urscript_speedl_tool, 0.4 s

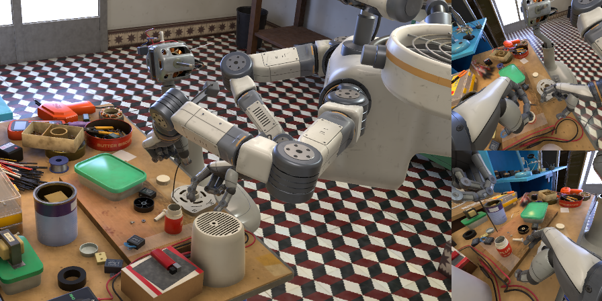R 17 758 1173, -44 71 -55, -81 -4 59, 59, tips 15 10 124, 24 83 125, 6 83 125, -10 40 66, -21 39 59. L -39 633 1124, 37 91 18, 59 -9 -80, 0, tips 18 -40 107, 20 -51 108, 6 -45 63, -10 -43 56, -22 -42 51. Camera 826, 4 47 88, 100 -9 0

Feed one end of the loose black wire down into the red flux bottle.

speedl(in_tool([0.000, 0.000, 0.000, 0.00, 0.00, 0.00]), a=5) # right
rq_move(100) # right
set_thumb([0.000, 0.000, 0.000]) # right
set_index([0.000, 0.000, 0.000]) # right
set_middle([0.000, 0.000, 0.000]) # right
set_ring([0.000, 0.000, 0.000]) # right
set_little([0.000, 0.000, 0.000]) # right
speedl(in_tool([-0.018, -0.014, 0.068, 0.00, 0.00, 0.00]), a=5) # left
rq_move(255) # left
set_thumb([0.000, 0.000, 0.000]) # left
set_index([0.000, 0.000, 0.000]) # left
set_middle([0.000, 0.000, 0.000]) # left
set_ring([0.000, 0.000, 0.000]) # left
set_little([0.000, 0.000, 0.000]) # left
